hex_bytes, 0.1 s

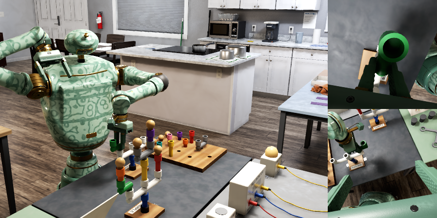R -461 322 1498, 47 78 -40, -65 0 -76, 110. L -196 631 1464, -4 100 -4, -84 -1 54, 21. Base. Camera 781, 0 30 95, 100 -1 0

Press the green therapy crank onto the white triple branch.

8008008008008008000008008008008008008008AB800800800
